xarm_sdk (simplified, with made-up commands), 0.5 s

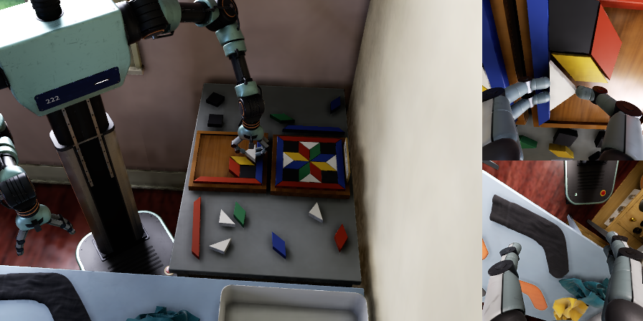R 262 -243 170, 0 0 -100, 0 100 0, 126, tips 0 -75 146, 12 74 147, -12 74 147. L 205 495 48, -1 0 -100, -56 -83 1, 34, tips 0 27 129, 12 -24 130, -12 -25 130. Base. Camera 1224 -160 1402, -56 34 -75, 53 85 -1
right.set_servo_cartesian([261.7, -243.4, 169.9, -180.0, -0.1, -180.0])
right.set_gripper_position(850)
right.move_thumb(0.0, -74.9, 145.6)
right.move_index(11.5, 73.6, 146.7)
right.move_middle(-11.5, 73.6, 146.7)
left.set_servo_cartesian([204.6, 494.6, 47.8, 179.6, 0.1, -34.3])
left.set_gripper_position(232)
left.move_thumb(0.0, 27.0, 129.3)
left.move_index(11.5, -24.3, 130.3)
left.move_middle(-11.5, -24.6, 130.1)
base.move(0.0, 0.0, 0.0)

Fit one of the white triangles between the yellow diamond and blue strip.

right.set_servo_cartesian([261.5, -243.4, 170.0, -180.0, -0.1, -180.0])
left.set_servo_cartesian([205.5, 494.9, 35.3, 179.6, 0.1, -34.3])
left.set_gripper_position(132)
left.move_thumb(0.0, 21.6, 127.4)
left.move_index(11.5, -19.9, 128.7)
left.move_middle(-11.5, -20.0, 128.5)
